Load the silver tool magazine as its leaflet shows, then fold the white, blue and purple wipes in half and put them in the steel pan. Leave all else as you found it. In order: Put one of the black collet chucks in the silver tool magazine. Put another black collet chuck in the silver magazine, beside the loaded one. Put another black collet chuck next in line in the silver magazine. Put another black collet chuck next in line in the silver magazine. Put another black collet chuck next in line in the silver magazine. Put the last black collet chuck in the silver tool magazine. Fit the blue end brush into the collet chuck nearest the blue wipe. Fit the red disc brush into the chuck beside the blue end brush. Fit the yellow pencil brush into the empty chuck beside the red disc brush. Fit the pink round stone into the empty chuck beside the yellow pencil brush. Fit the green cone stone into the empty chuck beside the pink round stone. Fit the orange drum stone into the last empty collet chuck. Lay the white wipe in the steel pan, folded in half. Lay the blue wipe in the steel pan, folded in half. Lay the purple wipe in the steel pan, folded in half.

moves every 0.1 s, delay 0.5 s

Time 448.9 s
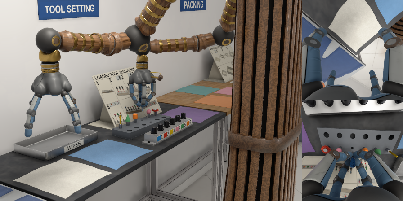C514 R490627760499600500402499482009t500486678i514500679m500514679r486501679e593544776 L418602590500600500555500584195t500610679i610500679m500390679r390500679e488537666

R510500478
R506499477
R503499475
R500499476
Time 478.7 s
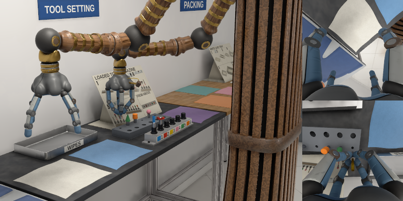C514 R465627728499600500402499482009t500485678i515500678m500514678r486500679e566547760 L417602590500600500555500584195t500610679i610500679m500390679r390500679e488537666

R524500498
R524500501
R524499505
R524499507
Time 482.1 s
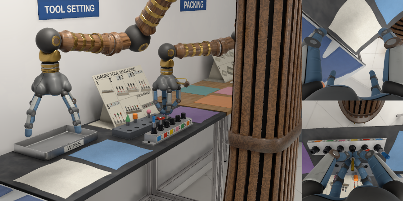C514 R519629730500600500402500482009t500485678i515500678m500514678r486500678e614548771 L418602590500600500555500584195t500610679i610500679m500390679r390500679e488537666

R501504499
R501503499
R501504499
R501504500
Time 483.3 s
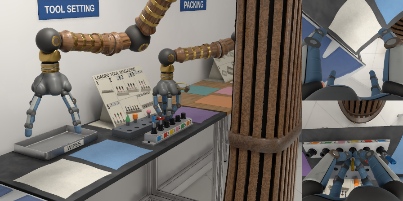C514 R519635730500600500402500482009t500485678i515500678m500514678r486500678e614548770 L418602590500600500555500584195t500610679i610500679m500390679r390500679e488536666

R501499500
hold
hold
hold
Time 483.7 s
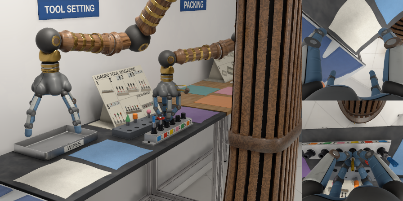C514 R519637730500600500402500482009t500485678i515500678m500514678r486500678e614549769 L418601590500600500555500584195t500610679i610500679m500390679r390500679e488536666

R501500499t500514492i479500487m500479486r522499486
Rt500502499i496500498m500496498r504500498
Rt500499500i501500500m500501500r499500500
Rt500499500i501500500m500501500r499500500
Rt500498499i501500499m500501499r499500499
Rt500498499i502500499m500502499r498500499
Rt500492500i508500500m500509500r491500500
Rt500491500i510500500m500511500r488500499
Rt500494501i507500501m500508501r491500501
Rr496500501
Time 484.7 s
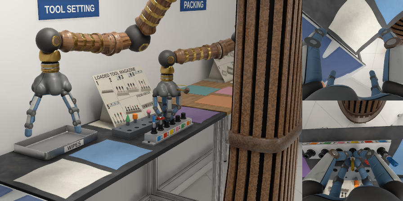C514 R519637730500600500402500482013t500483679i517500679m500516679r484500679e614549769 L418602590500600500555500584195t500610679i610500679m500390679r390500679e488536666

hold
Rr501500500
hold
hold
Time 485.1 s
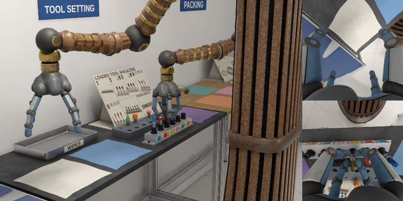C514 R519637730500600500402500482030t500475678i525500678m500524678r476500678e614549769 L418602590500600500555500584195t500610679i610500679m500390679r390500679e488536666

R501497500t500499500i501500500m500501500r499500500
R501495500
R501491500
R501487499
R501484499
R501481499
R501478499
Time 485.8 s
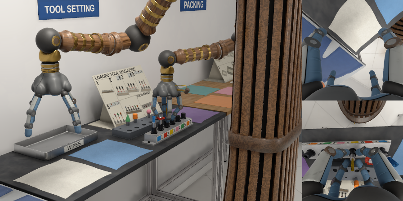C514 R519637730500600500402500482033t500474679i526500679m500526679r474500679e614549769 L418602590500600500555500584195t500610679i610500679m500390679r390500679e488536666

R501476500
R500474501
R499474503e497500501
R494483512e496500501
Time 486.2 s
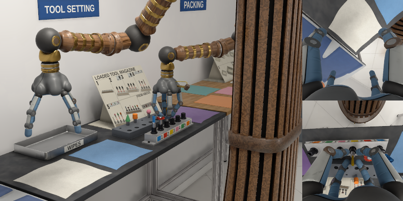C514 R519632730500600500402500482034t500473679i527500679m500527679r473500679e615548770 L418602590500600500555500584195t500610679i610500679m500390679r390500679e488536666

R489495522e494498503
R487504527e492497504
R486508528e492498504
R485508529e492498504
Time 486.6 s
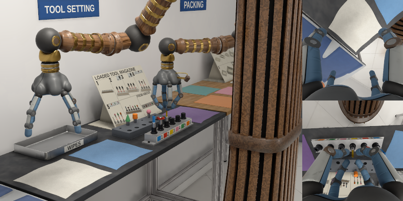C514 R519620730499600500402499482034t500473679i527500679m500527679r473500679e615547772 L418602590500600500555500584195t500610679i610500679m500390679r390500679e488537666

R485508529
R486508529
R486508529
R486508529
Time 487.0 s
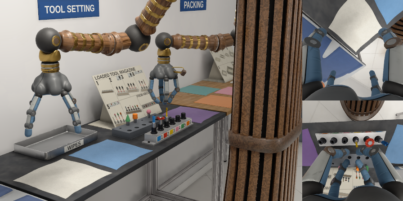C514 R515618738500600500402500482034t500473679i527500679m500527679r473500679e613546773 L418601590500600500555500584195t500610679i610500679m500390679r390500679e488536666

R486509529
R486508528
R487508526
R489512522
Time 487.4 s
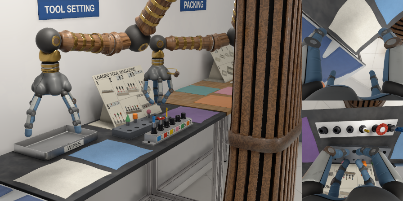C514 R507622753500600500402500482034t500473679i527500679m500527679r473500679e608544776 L418602590500600500555500584195t500610679i610500679m500390679r390500679e488536666

R491516517
R496520510
R499522503
R501521500
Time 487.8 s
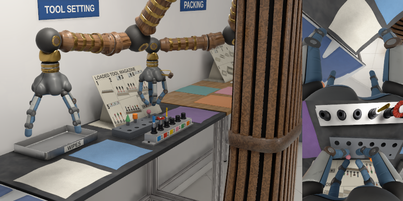C514 R501626766500600500402500482034t500473679i527500679m500527679r473500679e603542779 L418602590500600500555500584195t500610679i610500679m500390679r390500679e488536666

R501519499
R501516498
R501513499
R501509500
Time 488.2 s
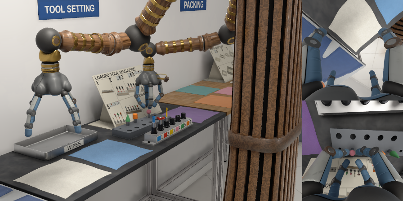C514 R498635773500600500402500482034t500473679i527500679m500527679r473500679e600543778 L418602590500600500555500584195t500610679i610500679m500390679r390500679e488536666

R501506500
R501503499
hold
hold
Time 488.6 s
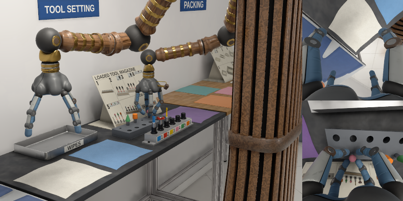C514 R498642773500600500402500482034t500473679i527500679m500527679r473500679e599544776 L418601590500600500555500584195t500610679i610500679m500390679r390500679e488536666

hold
Rt500505500i495500500m500495500r506500500
hold
Rt500505500i494500500m500495500r506500500
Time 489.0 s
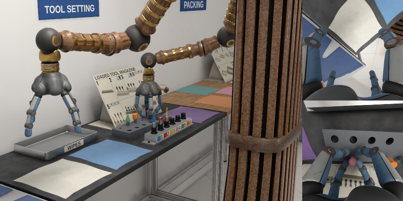C514 R497646773500600500402500482034t500473679i527500679m500527679r473500679e598545775 L418602590500600500555500584195t500610679i610500679m500390679r390500679e488536666

Rt500505500i494500500m500494500r506500500
Rt500505500i494500500m500494500r506500500
Rt500505500i494500500m500494500r506500500
Rt500506499i494500499m500494499r507500499
Rt500506499i494500499m500494499r507500499
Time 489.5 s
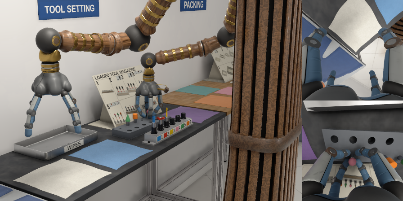C514 R497646773500600500402500482026t500477679i524500679m500524679r477500679e598545775 L418602590500600500555500584195t500610679i610500679m500390679r390500679e488536666

Rt500501500i498500499m500498499r503500499
Rt500508495i487500492m500487492r513500492
Rt500515490i477500485m500477485r523500484
Rt500520487i470500480m500471480r530500479
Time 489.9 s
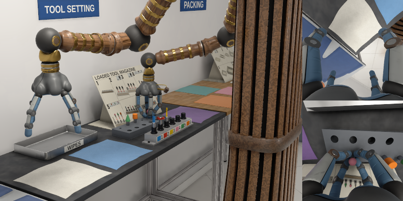C514 R497645773500600500402500482015t500483679i517500680m500517679r483500680e598545775 L418601590500600500555500584195t500610679i610500679m500390679r390500679e488536666

Ri471500481m500472481
hold
hold
R501496500
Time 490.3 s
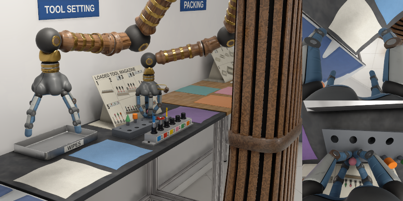C514 R498646773500600500402500482011t500485679i515500679m500515679r485500679e598545775 L418602590500600500555500584195t500610679i610500679m500390679r390500679e488536666

R501494500
R501492499
R501490499
R501487499
R501486500
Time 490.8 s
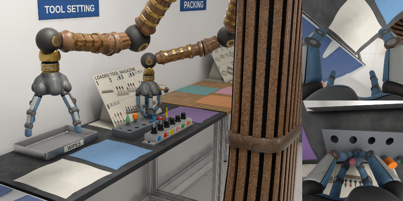C514 R498645773500600500402500482009t500486678i515500679m500515678r486500679e598545775 L418601590500600500555500584195t500610679i610500679m500390679r390500679e488536666

R501484500e498494508
R501483499
R501482499
R502481499
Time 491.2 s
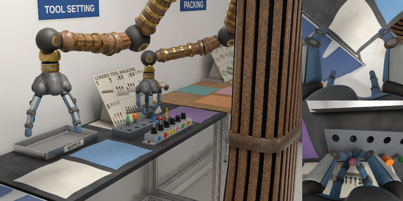C514 R498641773500600500402500482009t500486678i515500679m500515678r486500679e599545776 L418602590500600500555500584195t500610679i610500679m500390679r390500679e488536666

R503480498
R506482495
R511487491
R516492487
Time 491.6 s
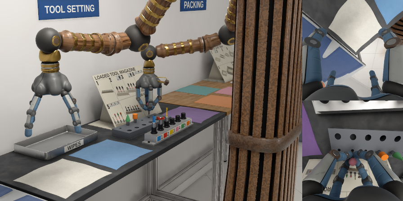C514 R498634773500600500402500482009t500486678i515500679m500515678r486500679e600543778 L418602590500600500555500584195t500610679i610500679m500390679r390500679e488536666

R518496485
R518498485
R518499485
R518500484
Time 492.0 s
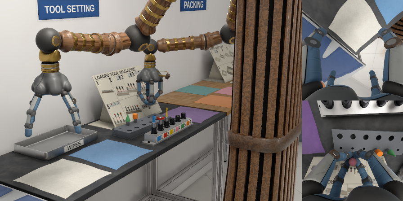C514 R500627771499600500402500482009t500486678i515500679m500515678r486500679e604542779 L418602590500600500555500584195t500610679i610500679m500390679r390500679e488536666

R516500482
R514499481
R513499480
R512499480
